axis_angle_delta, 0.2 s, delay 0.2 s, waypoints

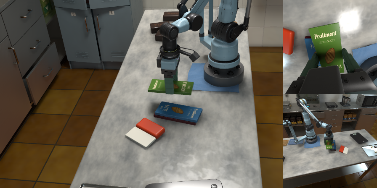R 259 57 989, 0 -1 -100, -61 -79 1, 69. Camera 739 1073 1757, -27 -77 -58, -91 40 -9

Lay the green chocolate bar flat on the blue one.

position: 0.9 6.6 -1.6; rotation: 0.06 -0.03 -1.00 8.9; gripper: 6.5
